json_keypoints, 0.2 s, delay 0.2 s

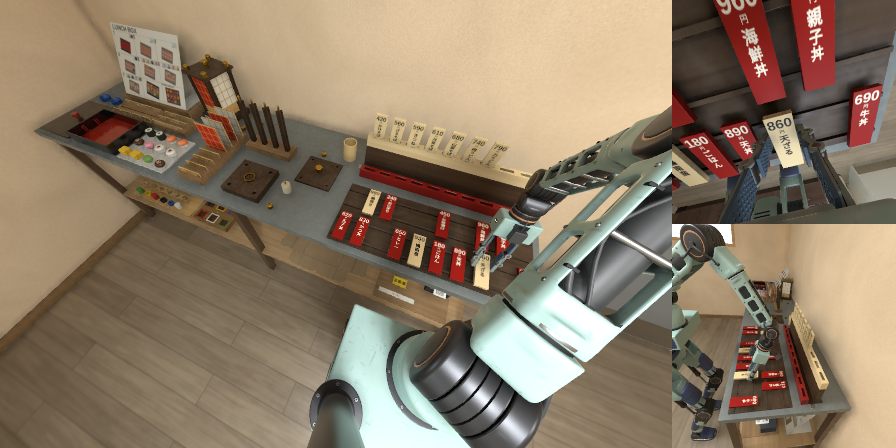R 419 -174 45, -34 -1 -94, 1 -100 0, 41. Base. Camera -15 161 718, 49 20 -85, 38 -92 0
{"arm": {"points": [459.6, -173.5, 158.0, 418.6, -143.9, 45.1, 419.2, -204.6, 45.2]}, "base": [0.0, 0.0, 0.000]}

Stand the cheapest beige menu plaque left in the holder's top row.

{"arm": {"points": [455.0, -173.6, 227.3, 439.9, -148.4, 108.2, 439.2, -199.8, 108.5]}, "base": [0.0, -0.1, 0.000]}
